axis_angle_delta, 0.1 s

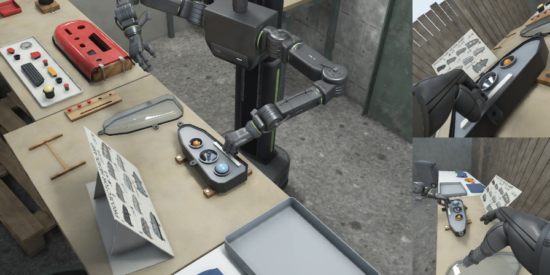R 503 -81 278, -28 47 -84, 87 50 0, 79, tips 13 -6 104, 20 85 106, 6 86 105, -9 34 55, -18 33 50. L 552 317 81, 25 -22 -94, -82 46 -33, 0, tips 18 -37 67, 15 -39 104, 5 -37 62, -8 -33 56, -19 -33 51. Base. Camera 1584 1088 1311, -57 -48 -67, -63 78 -3

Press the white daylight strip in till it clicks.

right position: 0.3 0.1 0.0; rotation: -0.50 0.87 0.05 0.1; gripper: 7.9; thumb: 0.0 0.0 0.0; index: 0.0 0.0 0.0; middle: 0.0 0.0 0.0; ring: 0.0 0.0 0.0; little: 0.0 0.0 0.0
left position: 0.1 -0.1 1.1; rotation: 0.47 0.85 -0.23 0.7; thumb: 0.0 0.0 0.0; index: 0.0 -0.1 0.0; middle: 0.0 0.0 0.0; ring: 0.0 0.0 0.1; little: 0.0 0.0 0.0
base: 0.0 0.0 0.0
